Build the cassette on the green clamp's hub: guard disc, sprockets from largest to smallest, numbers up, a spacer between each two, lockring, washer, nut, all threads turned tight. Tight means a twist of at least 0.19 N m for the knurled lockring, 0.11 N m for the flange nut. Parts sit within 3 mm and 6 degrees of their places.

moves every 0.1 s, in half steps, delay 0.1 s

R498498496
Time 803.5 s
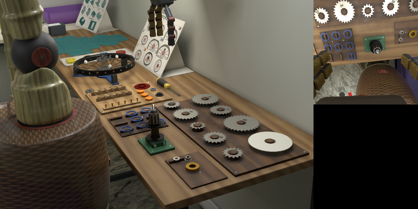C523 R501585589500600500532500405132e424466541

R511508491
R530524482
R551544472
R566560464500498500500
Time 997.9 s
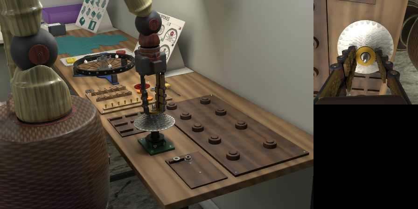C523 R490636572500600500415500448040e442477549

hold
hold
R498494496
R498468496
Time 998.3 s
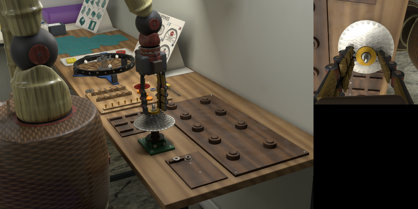C523 R490636572500600500415500448050e442477549

R500442496500498500481
R506440485502486500500
R511456473500470500500
R519476459500462500500
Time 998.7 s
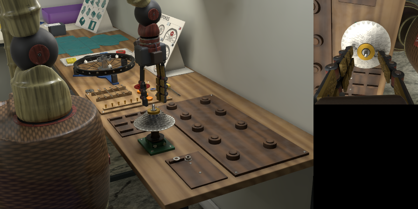C523 R491626570500600501419501442049e434473544

R525488453500462500500
R525496451500462500500
R525496451498462500500
R522500449498462500500
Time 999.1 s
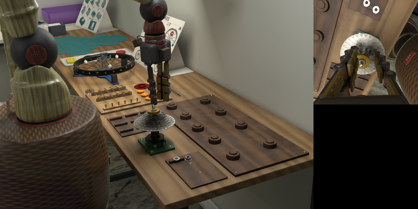C523 R496624561500600501438501422031e436473541

R522502449498460500500
R521510451500460498500
R521516453500462498500
R519526458498462498500
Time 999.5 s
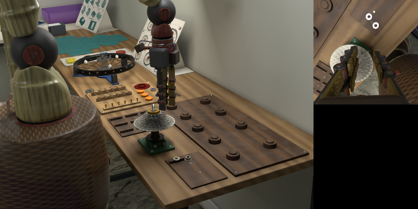C523 R500625553500600501459501409031e439473539

R518534464498462498500
R513542470498462500500
R509544477500462500500
R504548483500462500500
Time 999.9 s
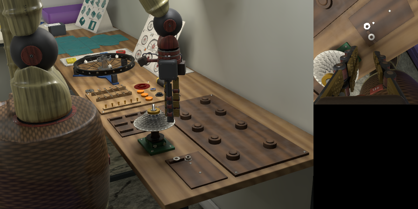C523 R504632545500600500486500401031e447477538

R502548486500462498500
R503548488500460498500
R501550490500460498500
R503550492500462498500
